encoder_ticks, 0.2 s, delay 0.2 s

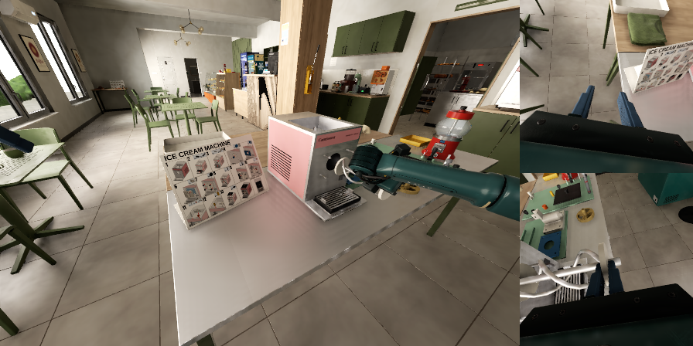R joints 90 68 -92 104 -139 105 105, 481 -507 213, 20 -75 -63, -97 -26 0, 9. L joints 147 68 -120 100 -86 76 30, 511 380 412, 64 0 -77, 0 -100 0, 43. Torso joints 378. Base. Camera 118 -19 531, 85 -18 -50, -20 -98 0
3074,2822,1002,3227,464,3243,3239,9,3725,2819,686,3188,1072,2911,2388,43,378,0,0,2048

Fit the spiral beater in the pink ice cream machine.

3072,2798,1005,3208,460,3240,3243,0,3726,2820,686,3189,1072,2911,2388,43,378,0,0,2048
